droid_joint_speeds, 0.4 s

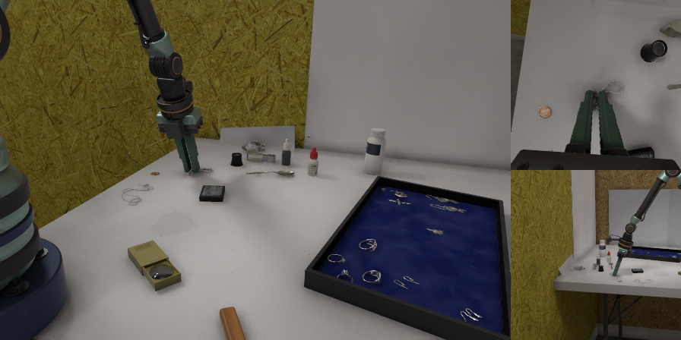R joints -2 38 111 12 171, 467 18 756, 32 1 -95, 18 -98 5, 8. Camera -188 -404 1038, 87 36 -35, 39 -92 2

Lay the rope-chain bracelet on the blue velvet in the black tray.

[0.05, -0.39, 0.26, -0.06, 0.01, 0.93]
